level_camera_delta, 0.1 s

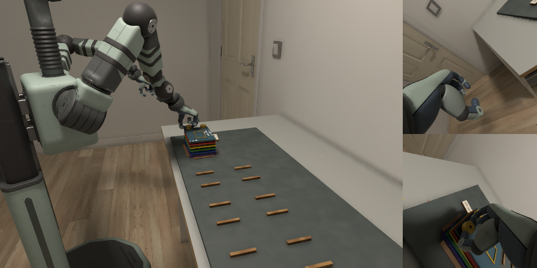R -57 387 973, 0 100 1, 91 0 41, 11, tips 14 22 91, 14 55 92, 6 38 53, -9 36 47. L -282 333 1308, 1 100 0, -89 1 -46, 15, tips 14 -20 91, 14 -59 92, 5 -36 62, -8 -34 55. Base. Camera 469, -1 39 92, 100 2 0

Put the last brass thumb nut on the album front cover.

R500500500500529500499t501499500i500500499m500500500r500500500 L500500500t500500500m500500500r500500499 B500500500
